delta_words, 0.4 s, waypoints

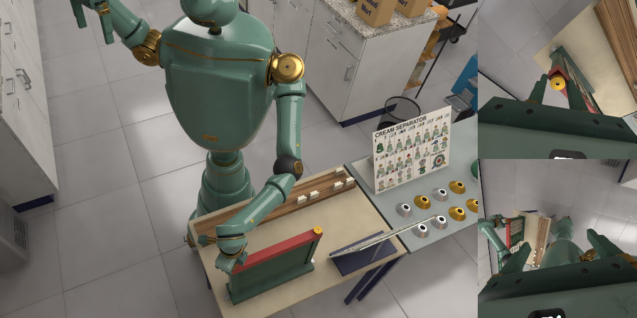R -362 505 794, -5 99 -14, -75 6 66, 110. L -23 1064 403, 1 100 0, 49 0 87, 38. Base. Camera 1364, 0 79 61, 100 0 0

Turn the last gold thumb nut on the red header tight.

R right 0 L away 1 ccw 49 B500500500
